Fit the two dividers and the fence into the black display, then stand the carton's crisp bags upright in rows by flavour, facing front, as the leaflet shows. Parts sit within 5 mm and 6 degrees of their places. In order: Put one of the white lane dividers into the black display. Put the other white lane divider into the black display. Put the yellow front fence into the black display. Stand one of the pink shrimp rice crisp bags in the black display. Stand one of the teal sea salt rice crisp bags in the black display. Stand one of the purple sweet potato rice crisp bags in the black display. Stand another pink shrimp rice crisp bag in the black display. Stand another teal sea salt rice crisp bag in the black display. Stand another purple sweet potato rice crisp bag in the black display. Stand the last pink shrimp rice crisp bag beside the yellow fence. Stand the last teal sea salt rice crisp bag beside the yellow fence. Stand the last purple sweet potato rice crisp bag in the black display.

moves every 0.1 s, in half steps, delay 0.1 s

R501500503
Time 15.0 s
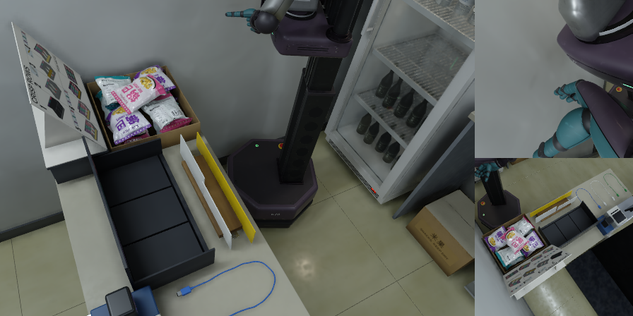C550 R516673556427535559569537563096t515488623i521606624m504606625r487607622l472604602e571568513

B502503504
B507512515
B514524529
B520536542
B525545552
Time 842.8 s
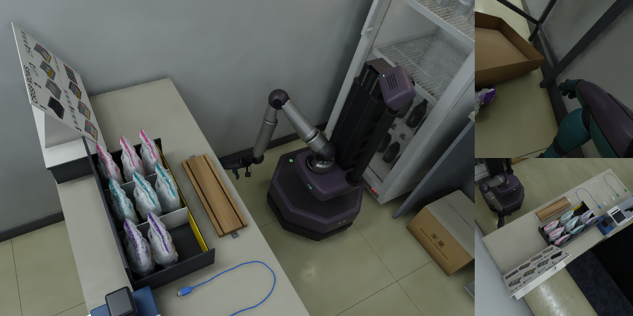C550 R517915554480598502403479512096t515480618i521614619m504614621r488615617l472612597e573787576

hold
hold
hold
hold
hold
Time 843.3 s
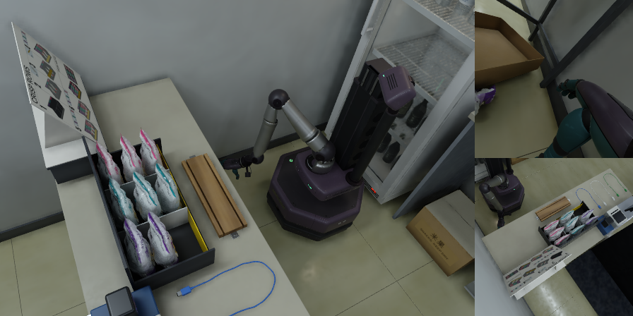C550 R517915554480598502403479512096t515480618i521614619m504614621r488615617l472612597e573787576

hold
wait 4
R502510472500496502500
R502524444500490506500t500501500r500499501l500499501
R502538418501484508500
R501542406501482508500
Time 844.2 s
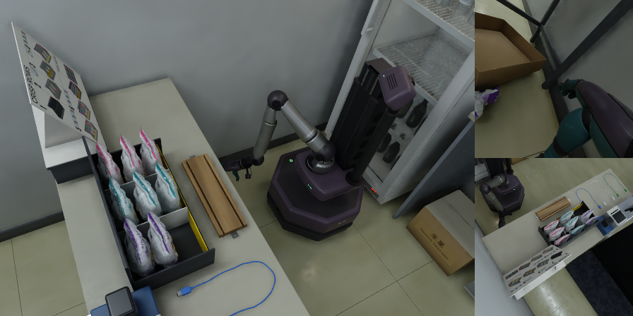C550 R517916552479598502403479511096t515480618i521614619m504614621r488615617l472612597e571789575

R501546400499482510500t500505502i500498501m500498501
R501546398499482510500t500501501r500499500e447572464
R503548398499482510500t500507503i500496502m500497501e451574461
R503546398501480510500t500499500i500499501m500499500r500499501l500499501e455574453
R501546398501480510500t500504502i500498501m500498501e458572447
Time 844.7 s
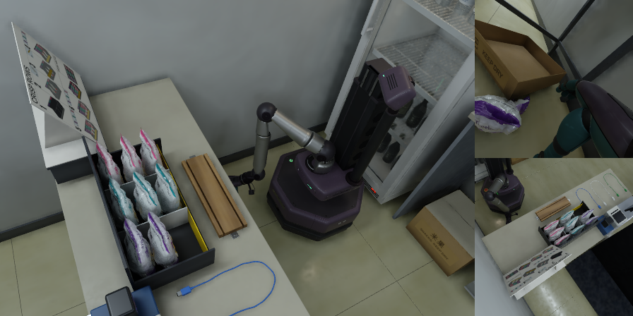C550 R517926529472596498404472497096t515484620i521612621m504612622r488613618l472611598e559803567

R501544402501482508500t500497499i500501500m500501500e464568446
R502538420498486506500e473558454
R502528440498490506500m500501500e482542465
R502514466
R501506484500496502500
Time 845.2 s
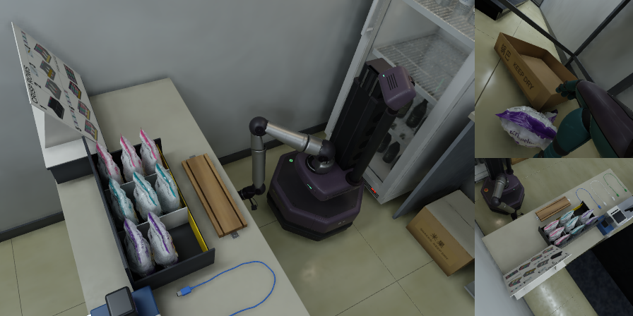C550 R517935510467594495407467486096t515483620i521612621m504612622r488613619l472610599e552817557

hold
hold
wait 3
R498498500
hold
R498498500
